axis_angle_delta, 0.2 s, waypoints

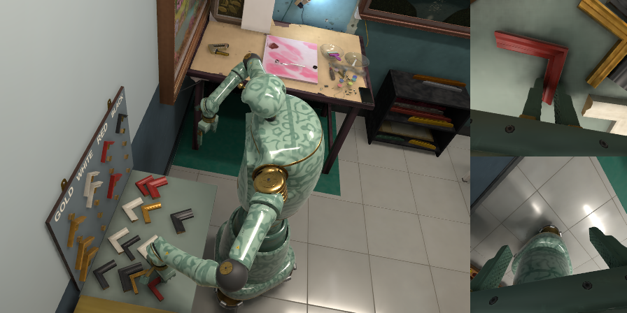R 300 -377 -8, 0 1 -100, -56 -83 0, 110. L 429 395 13, 0 -1 -100, 69 -72 0, 16. Base. Camera 322 1000 1389, -9 -67 -74, -99 0 12

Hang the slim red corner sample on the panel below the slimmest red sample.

right position: 0.0 0.0 0.0
left position: 0.0 0.0 1.5; rotation: -0.03 -0.25 -0.97 0.6; gripper: 0.0
base: 0.0 0.0 0.0
